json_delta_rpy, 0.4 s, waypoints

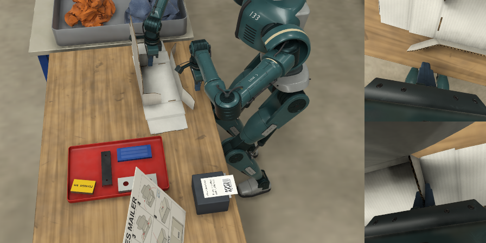R 503 -153 816, 12 1 -99, 2 -100 0, 2. L 337 102 880, 0 0 -100, 3 -100 0, 0. Base. Camera 625 1286 2112, -12 -63 -77, -98 18 0

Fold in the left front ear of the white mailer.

{"right": {"position": {"x": -1.0, "y": -1.5, "z": -10.8}, "rotation": {"roll": 0.0, "pitch": 1.2, "yaw": -0.4}, "grip": 0.00}, "left": {"position": {"x": 32.0, "y": 30.5, "z": -53.2}, "rotation": {"roll": -0.6, "pitch": 0.2, "yaw": -0.1}, "grip": 0.01}, "base": {"forward": 0.1, "left": -0.3, "turn_left": 0.0}}
